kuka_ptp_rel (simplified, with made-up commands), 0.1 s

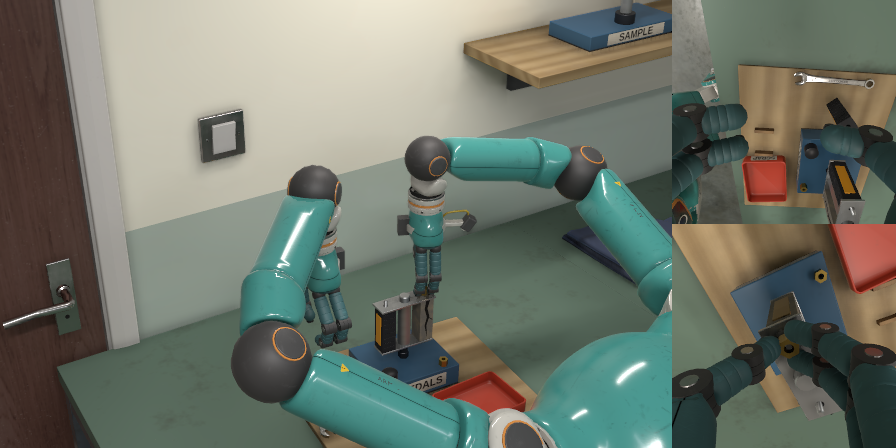R joints 132 48 -70 90 112 -103 -70, 476 -36 1057, -1 1 -100, -82 57 1, 2, tips 0 -10 145, 12 8 147, -12 10 147. L joints 156 82 -98 105 -55 101 40, 431 232 1110, 0 0 -100, 97 -25 0, 45, tips 0 32 129, 12 -30 131, -12 -30 131. Torso joints 385. Base. Camera -500 986 1962, 67 -57 -49, -65 -76 -1

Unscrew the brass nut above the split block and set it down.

R: PTP_REL {A1 0.83, A2 0.16, A3 -1.23, A4 -0.22, A5 0.73, A6 0.79, A7 -12.77}
R: GRIP(0.0)
L: PTP_REL {A1 0.04, A2 0.05, A3 0.02, A4 0.01, A5 0.01, A6 0.04, A7 -0.01}
L: GRIP(45.0)
